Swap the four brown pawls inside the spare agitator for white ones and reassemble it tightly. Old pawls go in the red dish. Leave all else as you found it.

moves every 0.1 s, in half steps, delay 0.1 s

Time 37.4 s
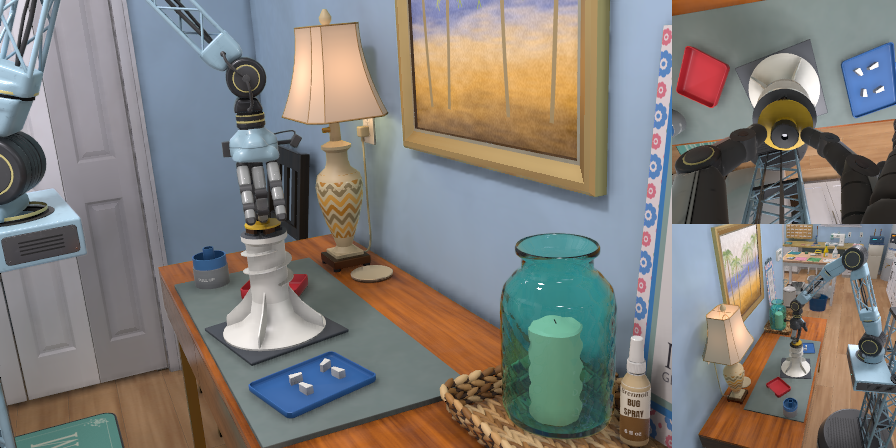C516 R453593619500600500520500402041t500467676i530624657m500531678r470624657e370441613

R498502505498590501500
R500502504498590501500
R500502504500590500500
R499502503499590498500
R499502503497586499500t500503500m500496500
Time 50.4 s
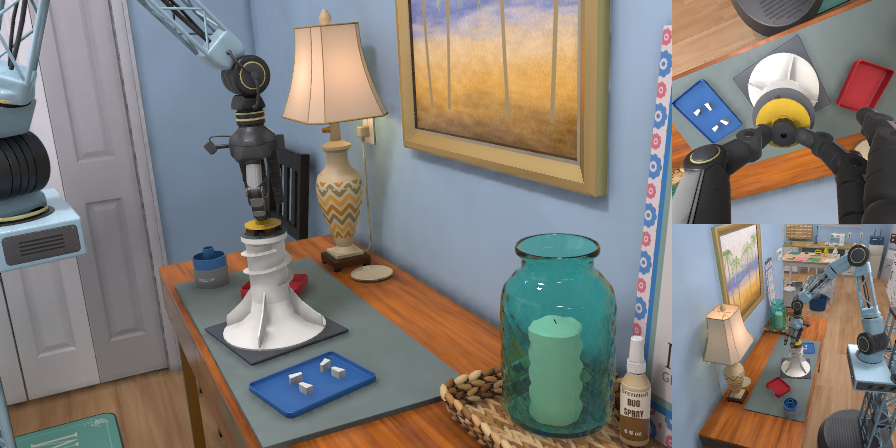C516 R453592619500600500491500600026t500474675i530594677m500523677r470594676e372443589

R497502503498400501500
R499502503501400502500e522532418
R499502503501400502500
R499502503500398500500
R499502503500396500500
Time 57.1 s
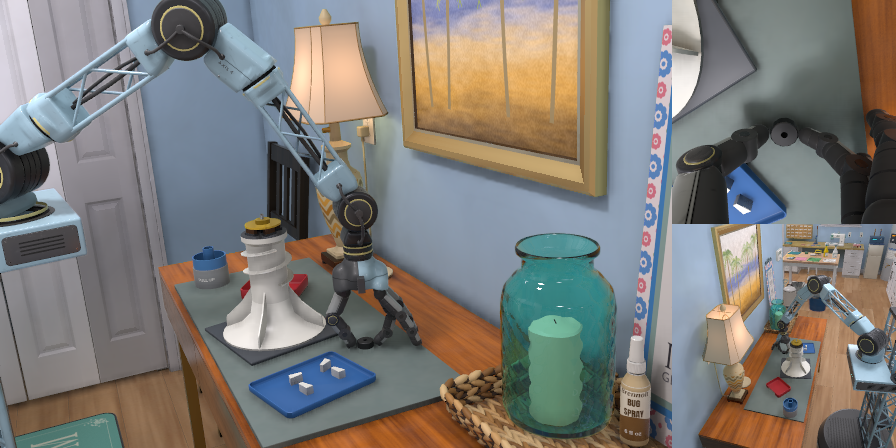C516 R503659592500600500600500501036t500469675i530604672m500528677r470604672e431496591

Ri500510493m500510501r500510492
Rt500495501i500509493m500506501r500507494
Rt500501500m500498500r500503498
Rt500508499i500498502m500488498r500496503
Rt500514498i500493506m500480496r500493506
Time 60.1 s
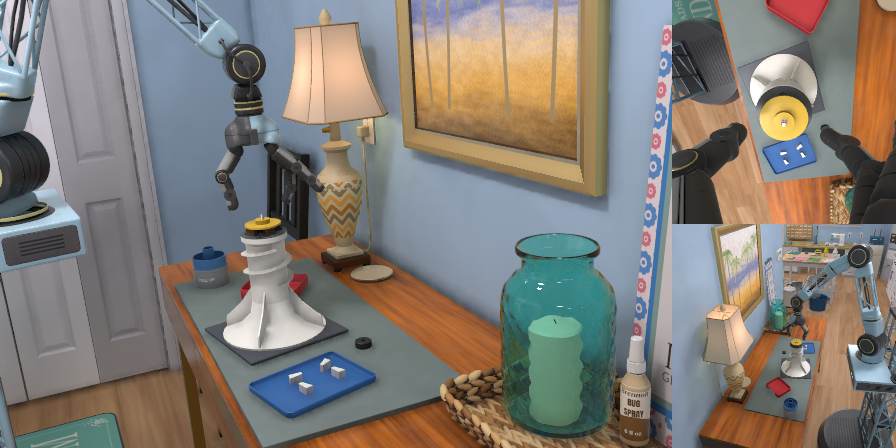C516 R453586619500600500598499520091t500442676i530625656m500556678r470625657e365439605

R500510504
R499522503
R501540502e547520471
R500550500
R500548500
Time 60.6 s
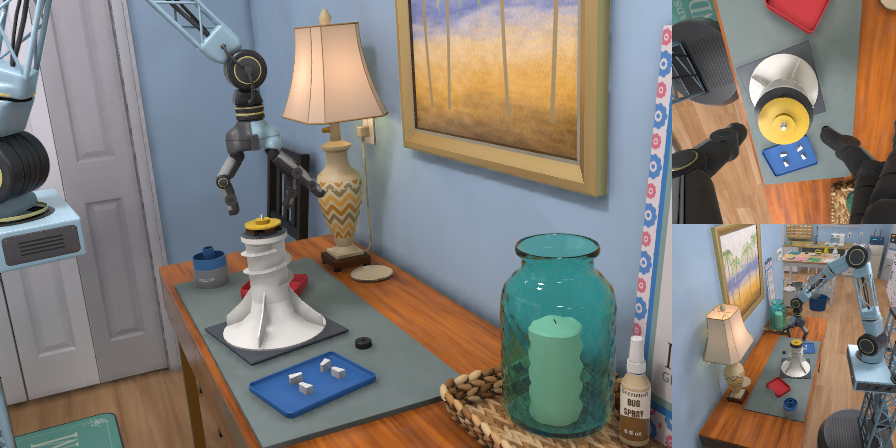C516 R453589619500600500598500520091t500442676i530625656m500556678r470625657e369441604

R497538503t500502500m500498500
R498524505t500505500m500495500
R497514503t500508500m500492500
Rt500511500m500490500
Rt500511500m500489500
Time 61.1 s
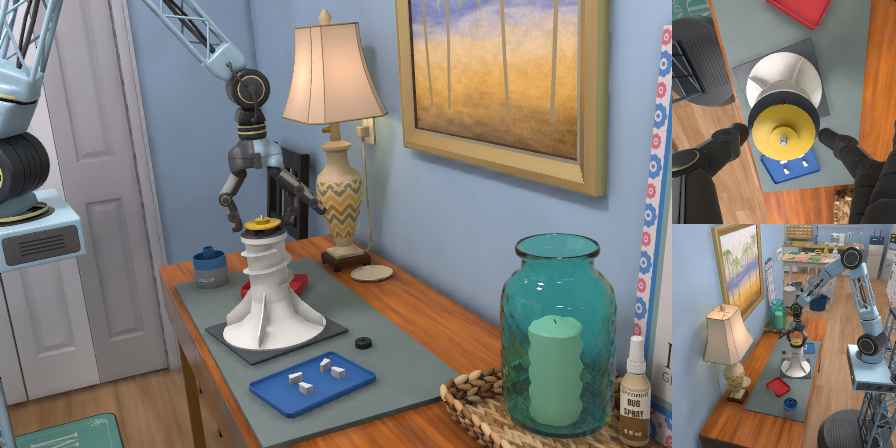C516 R453599618500600500598500520083t500446676i530625656m500552678r470625657e375443603

Rt500503500i500499501m500495500r500499501
Rt500505499i500495505m500489498r500495504
Rt500510498i500493506m500482497r500493506
Rt500511498i500493506m500482497r500493506
Rt500513498i500492506m500481497r500492506
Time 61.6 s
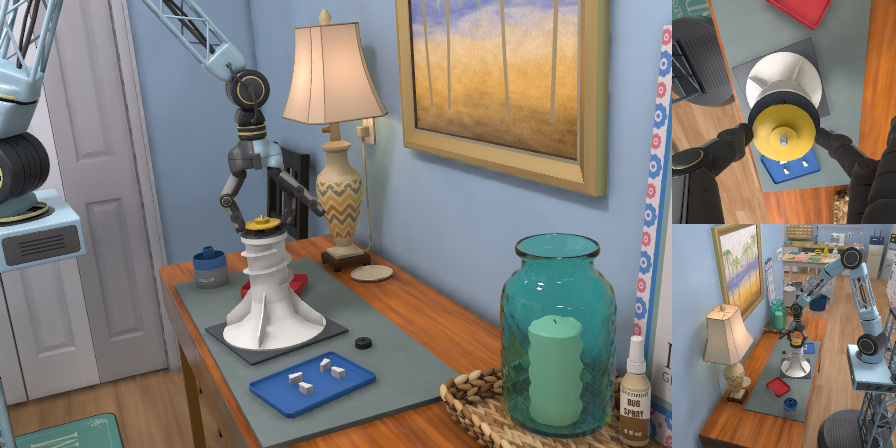C516 R453599618500600501598500520071t500452676i530621660m500545678r470621660e375443603

Ri500492506r500492506
Ri500492506r500492506
R499500503i500492505r500492505
R499492503i500492505r500492505
R501478502i500493504
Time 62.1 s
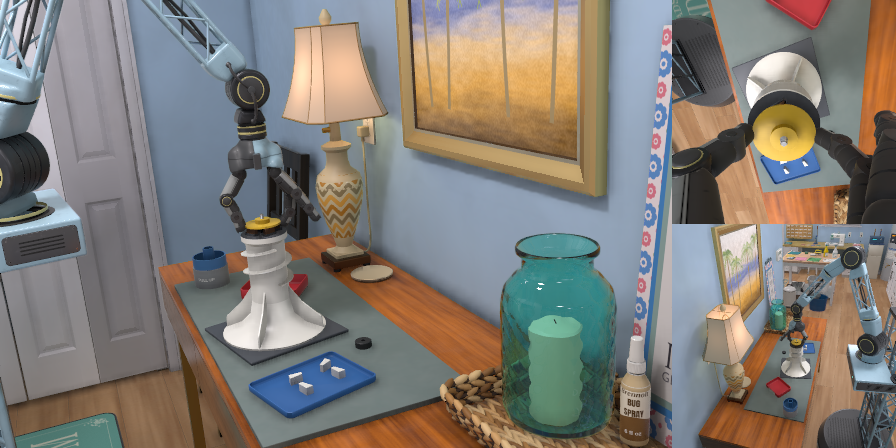C516 R453599618500600501598500520070t500452676i530609669m500545678r470609669e375443603

R504462500i500493504r500494503
R512452493
R532456479498502501500i500496502m500481497r500496502
R553474466498504501500i500497501r500495502
R574510454500506500500
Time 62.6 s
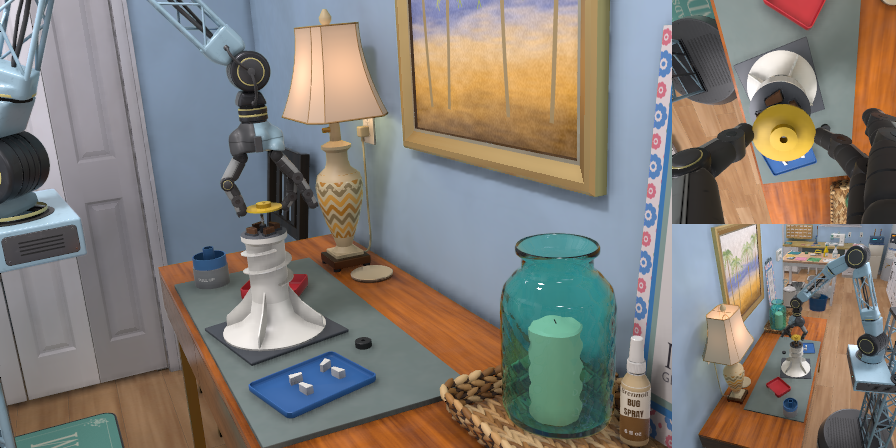C516 R456589616500600500598500519070t500452676i530600674m500545678r470600674e370441603

R585540443500508500500i500497501r500496502
R590566439500510500500i500497501
R589580442500510500500e616576440
R587586442499508498500e615584438
R586586445499508498500e609588443
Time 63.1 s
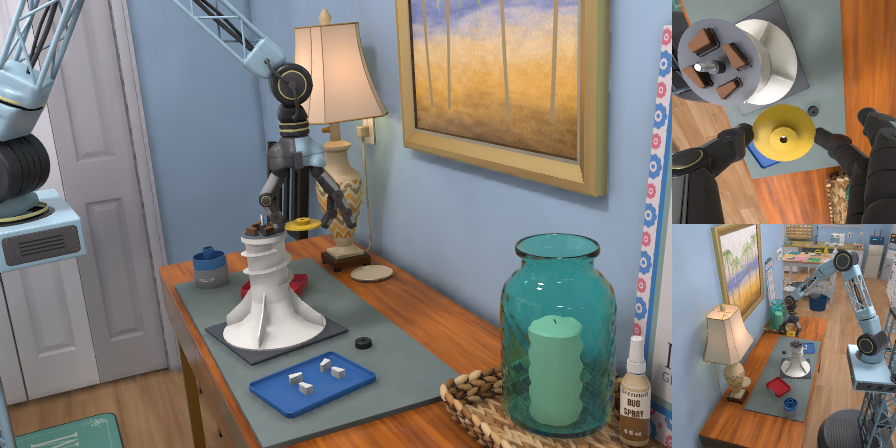C516 R476597603499600501599501513070t500452676i530596676m500545678r470595676e390452596

R582588446499508496500e604594447
R577590450497508497500e597598447
R563584458497508497500e584594452
R546576469499508498500e569584458
R525558486e550566463
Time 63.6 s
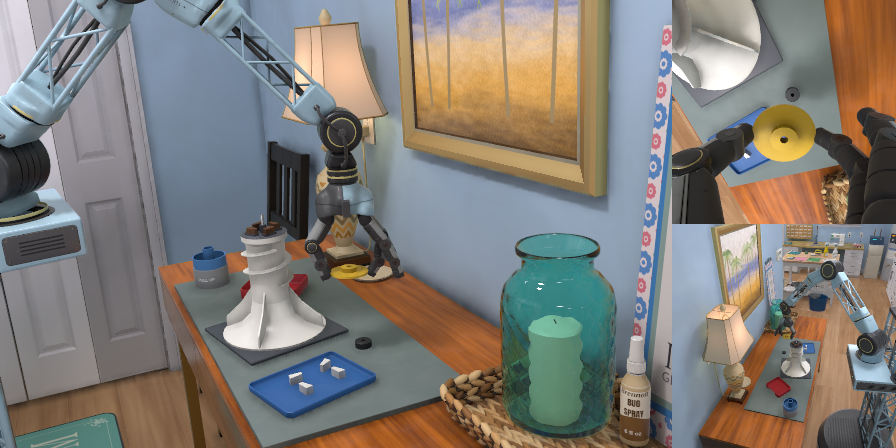C516 R499621587499600500600501504070t500452676i530595676m500545678r470595676e412471588

R509538496499502496500
R501518502
hold
R498502505500500500500
hold
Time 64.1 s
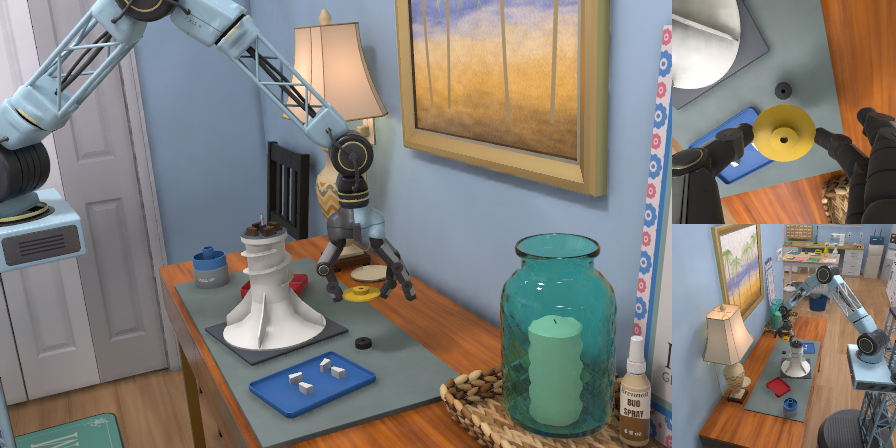C516 R503630584500600500600500502070t500452676i530595676m500545678r470595676e418478587

hold
R498514507
R498532516
R496558527
R496578534
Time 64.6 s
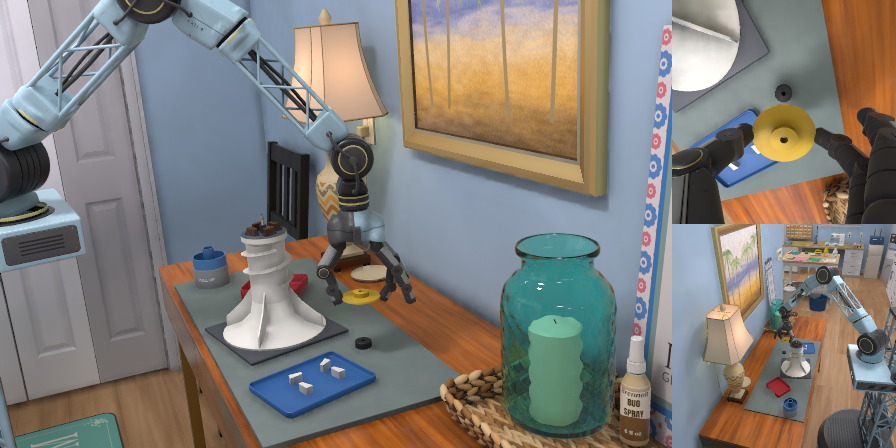C516 R502633586500600500600500502070t500452676i530595676m500545678r470595676e419479587

R496588534
R498588527
R497574519
R497556508499500498500
R497532503
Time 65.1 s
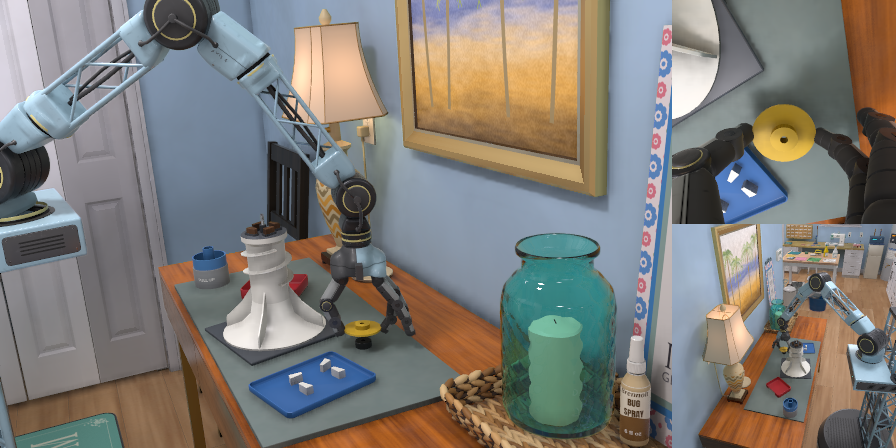C516 R502654592499600500600501502070t500452676i530595676m500545678r470595676e429492591

R499516503
R499506503
hold
hold
hold
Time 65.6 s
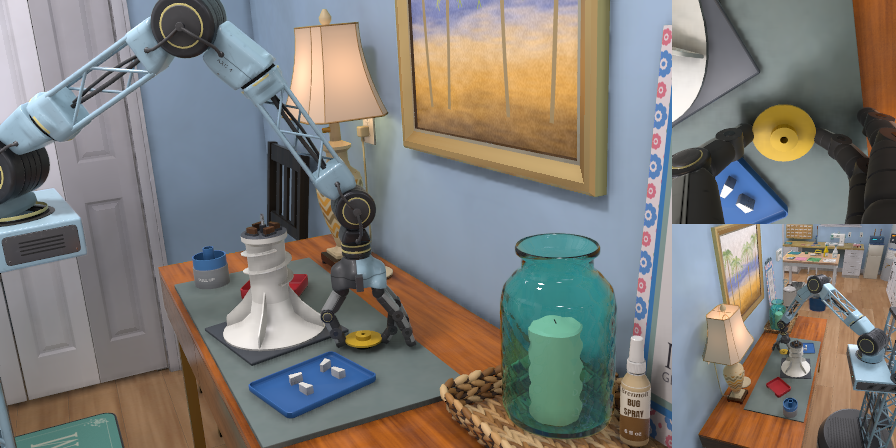C516 R502658592500600500600500502070t500452676i530595676m500545678r470595676e431495592

hold
Rt500506500m500490499
Rt500499500m500499500
Rm500501500
hold
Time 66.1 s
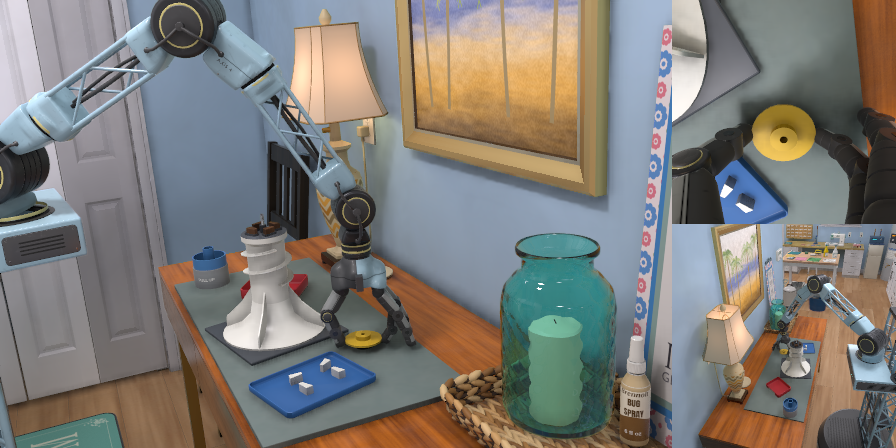C516 R502658592500600500600500502072t500451676i530595676m500546678r470595676e431494592

Rt500499500m500501500
hold
Rt500494501i500502499m500505500r500502499
Rt500484501i500515492m500512500r500515491
Rt500483500i500517491m500513500r500519489
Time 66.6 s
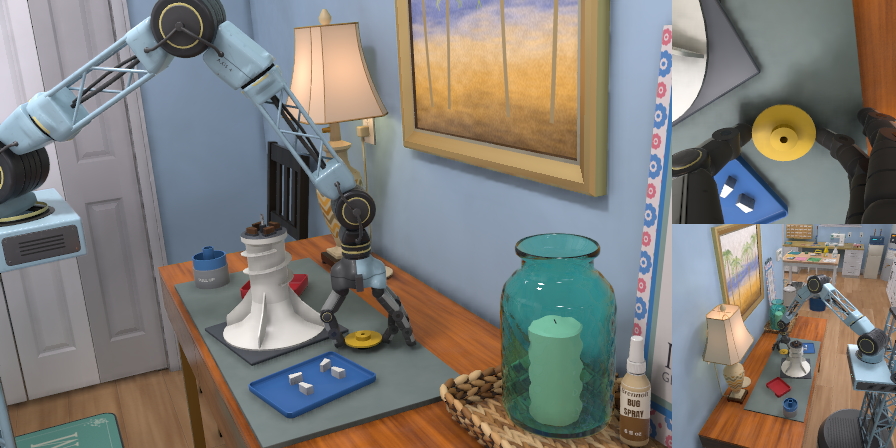C516 R502658592500600500600500502076t500449676i530595676m500549678r470595676e431494592

Ri500516490r500519488
Rt500493499i500515489r500516489
Ri500513490r500511492
Rt500500499
Rt500501500r500503497
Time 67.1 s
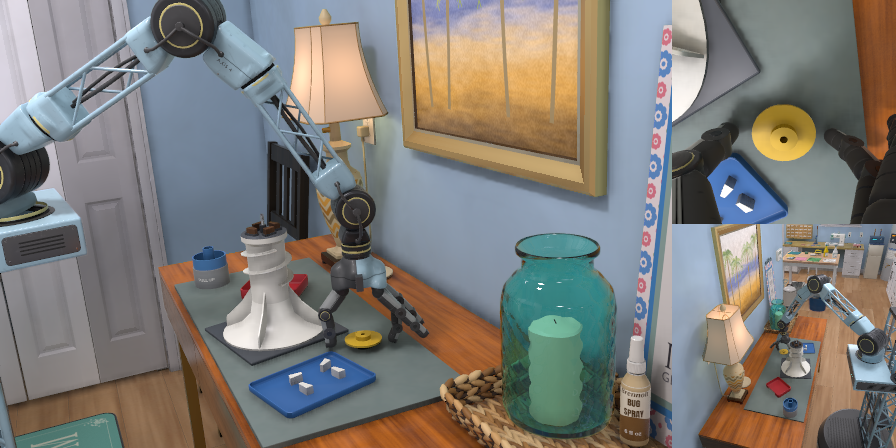C516 R502658592500600500600500502106t500432676i530622659m500561678r470622659e431494592

Rt500502500
Rt500502500i500501499
R499496503t500503500
R499486503t500503500
R497468503
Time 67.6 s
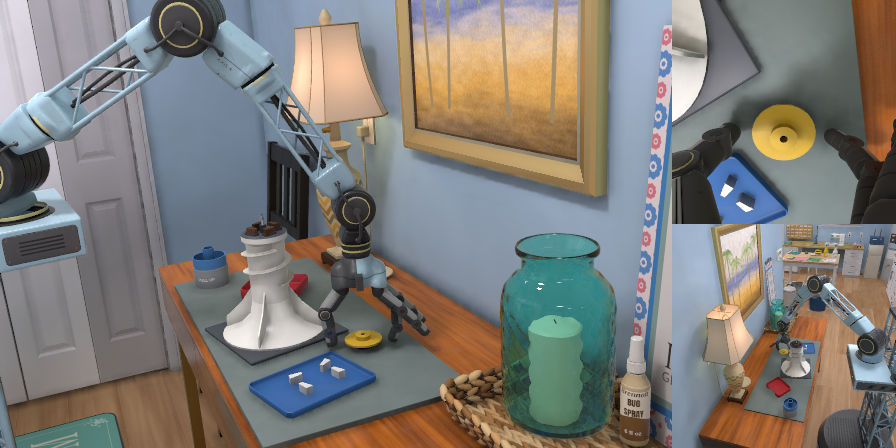C516 R502658592500600500600500502103t500434676i530624657m500561678r470624657e431494592

R493448505500498500500
R485424510500494500500t500503500m500497500
R474406517500490500500t500506500m500493500e461454466
R465392525500486500500t500509500m500490500e449442468
R454386531499480503500t500510500m500489500e442436471
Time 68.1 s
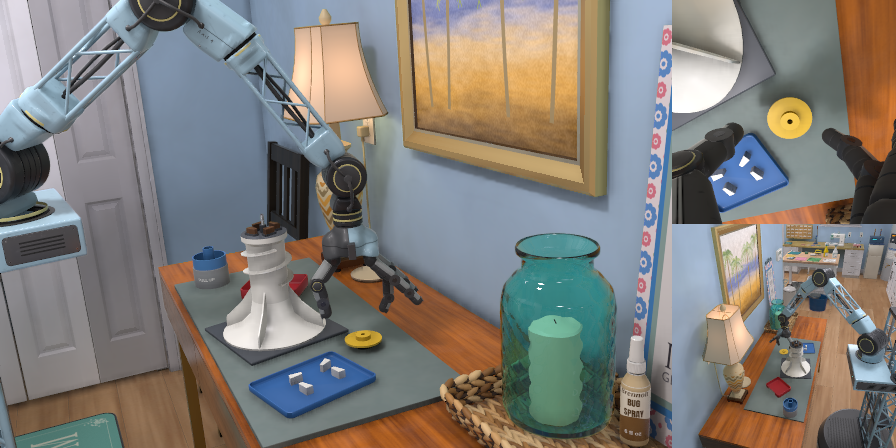C516 R498639595501600500600499507094t500439676i530624657m500557678r470625657e422482592

R447384536499478503500t500508500m500489500
R445384536501476502500t500506500m500488500
R444382537501476502500t500506500m500488500
R443382535501478502500t500508500m500488500
R440392539501478502500t500510500m500489500
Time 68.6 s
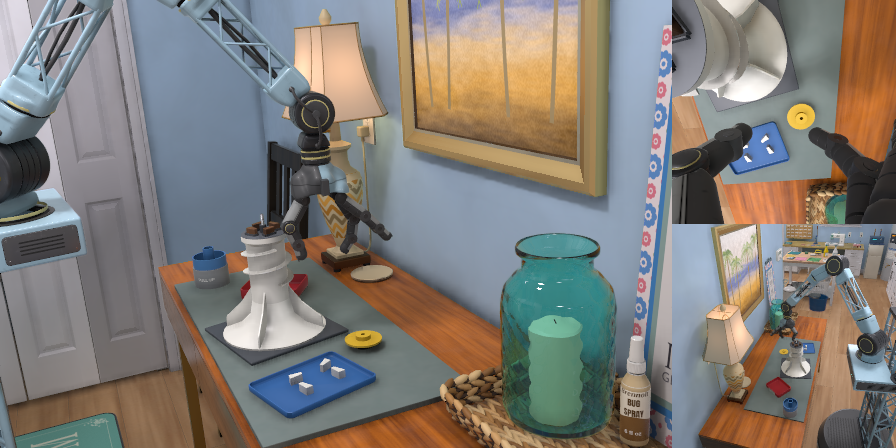C516 R484608603501600500596499527067t500450676i530624657m500539678r470625657e401460594

R431408544499476503500t500512500m500495500
R419432551499476503500t500512500m500495500
R406458561501476502500t500512500m500496500
R402480562501478504500t500501499i500499501m500495499r500499501
R407494560500482504500t500504499i500495504m500489498r500495504
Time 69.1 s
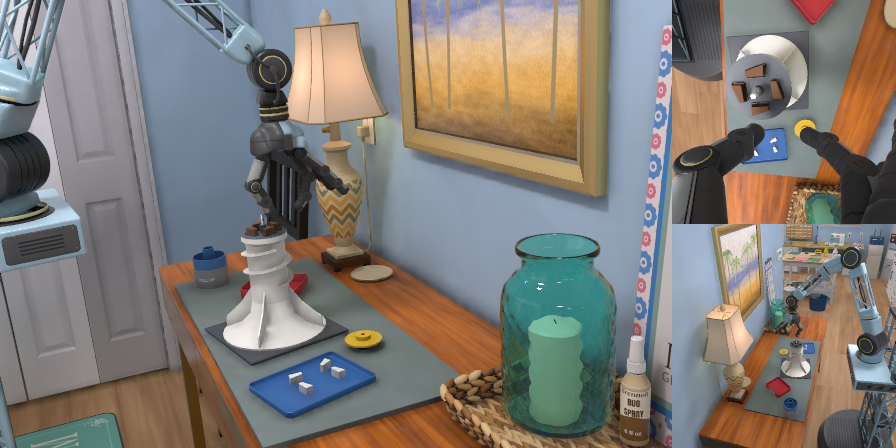C516 R464589615501600500588499547041t500465676i530624657m500529678r470625657e377444599

R425502551499486503500t500503500i500501500m500500501r500501500
R449504535501490502500t500502500i500501499m500499500r500501499
R471502520501494502500t500506499i500498502m500495498r500498502
R488502509t500502500i500501499m500503500r500501499
hold
